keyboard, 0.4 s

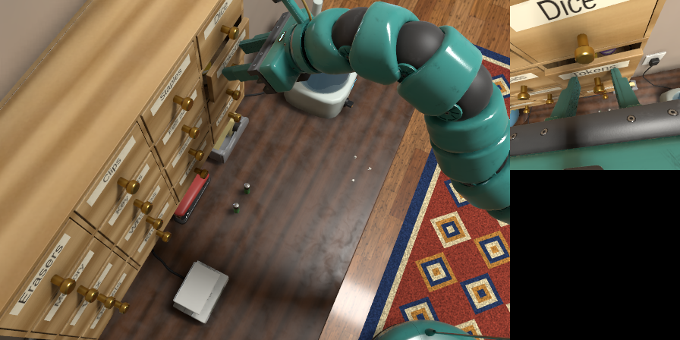R -14 550 413, -67 66 34, 45 -1 89, 45. Camera 1108, 1 92 39, 100 -1 0

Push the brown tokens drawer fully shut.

> a7 r1 w5
